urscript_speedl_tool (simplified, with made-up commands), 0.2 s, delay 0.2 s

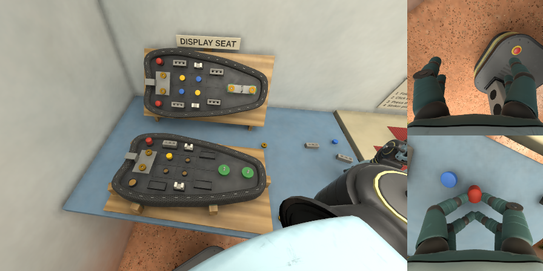R 611 645 286, 0 100 0, 21 0 -98, 16, tips 19 -17 129, 19 16 130, -19 5 126, -19 -5 126. L -287 967 -219, 0 100 0, 54 0 84, 112, tips 19 66 131, 19 -66 131, -19 -66 131, -19 66 131. Base. Head -29 50. Camera 1452, 0 77 64, 100 0 0

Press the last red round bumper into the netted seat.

right: speedl(in_tool([-0.025, -0.002, -0.089, 0.00, -0.01, -0.04]), a=5)
right: rq_move(251)
right: set_thumb([0.000, 0.000, 0.000])
right: set_index([0.000, 0.000, 0.005])
right: set_middle([0.000, 0.006, 0.011])
right: set_ring([0.000, -0.005, 0.005])
left: speedl(in_tool([0.000, 0.000, 0.000, 0.00, 0.00, 0.00]), a=5)
left: rq_move(0)
left: set_thumb([0.000, 0.000, 0.000])
left: set_index([0.000, 0.000, 0.000])
left: set_middle([0.000, 0.000, 0.000])
left: set_ring([0.000, 0.000, 0.000])
set_base([0.000, 0.000, 0.00])
set_head([0.00, 0.00])
